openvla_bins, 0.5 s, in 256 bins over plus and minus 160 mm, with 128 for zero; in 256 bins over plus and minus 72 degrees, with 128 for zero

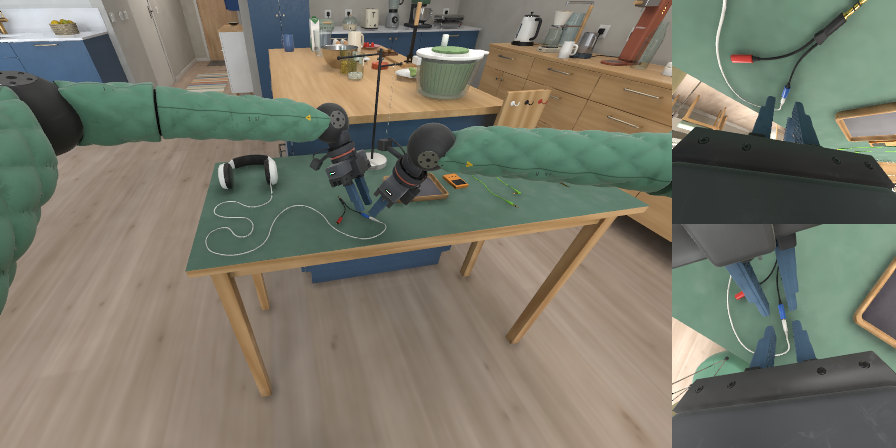R 103 -39 700, -37 51 78, 61 -50 62, 24. L 69 -52 720, 40 86 31, 61 -50 61, 25. Camera 454, 0 -78 -63

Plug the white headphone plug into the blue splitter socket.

139 94 89 128 128 128 117 116 83 103 128 128 128 115
